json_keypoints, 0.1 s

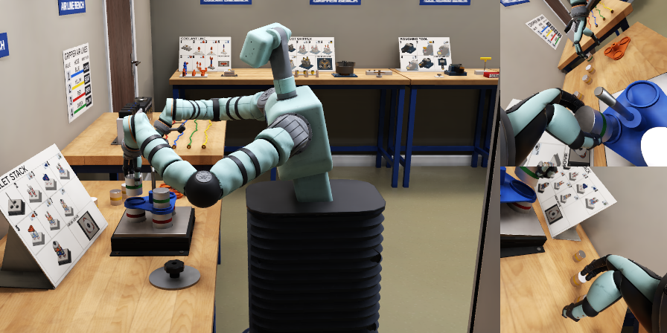R 531 -141 147, 0 0 -100, 91 41 0, 58, tips 13 4 105, 18 74 105, 3 75 106. L 535 156 179, 0 1 -100, -48 88 1, 41, tips 13 -11 105, 18 -65 105, 4 -64 105. Base. Camera 225 1801 707, -2 -96 -28, -100 2 0
{"right": {"points": [530.6, -141.5, 266.9, 495.3, -157.2, 146.7, 566.8, -125.1, 147.0], "thumb": [12.9, 3.6, 104.7], "index": [17.9, 74.4, 105.5], "middle": [3.1, 74.8, 105.6]}, "left": {"points": [534.8, 154.7, 298.9, 520.1, 182.5, 179.1, 549.4, 129.0, 178.6], "thumb": [12.6, -11.1, 104.6], "index": [17.5, -65.2, 105.1], "middle": [3.6, -64.1, 105.3]}, "base": [0.0, 0.0, 0.000]}

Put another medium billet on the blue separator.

{"right": {"points": [530.3, -141.1, 267.0, 494.8, -157.0, 146.9, 566.8, -124.7, 147.2], "thumb": [13.1, 3.7, 104.7], "index": [17.9, 74.6, 105.5], "middle": [3.1, 75.0, 105.6]}, "left": {"points": [532.2, 149.6, 286.3, 521.0, 170.2, 166.3, 543.1, 129.5, 166.2], "thumb": [13.9, -28.1, 102.5], "index": [17.0, -55.1, 103.8], "middle": [4.0, -57.3, 103.4]}, "base": [0.1, 0.0, 0.000]}
